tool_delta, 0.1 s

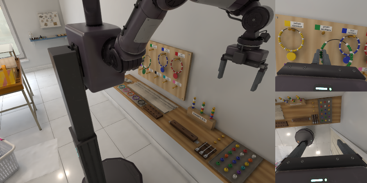R 354 271 517, 0 100 0, 57 0 -82, 110. L 29 472 1311, 84 -20 51, 52 -2 -86, 9. Base. Camera 793, -1 51 86, 100 2 0

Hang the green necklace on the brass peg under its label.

R500500500 L536465515505522503491 B500500500
